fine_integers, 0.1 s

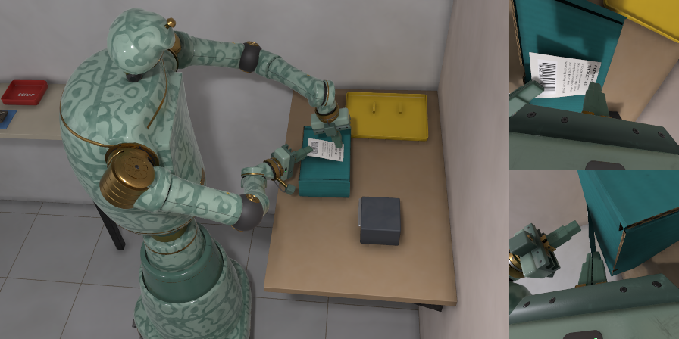R 450 179 100, 78 61 -12, -16 1 -99, 0. L 545 187 120, 24 -2 -97, 97 -8 24, 0. Base. Camera 460 -1074 1424, -10 66 -74, 99 3 -10
45002,17899,9953,-15085,8371,-6020,26,54474,18692,12018,21688,20032,2399,0,0,0,0

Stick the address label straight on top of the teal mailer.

45005,17899,9949,-15091,8377,-6017,17,54614,18702,9863,21674,20020,2417,0,1,1,2
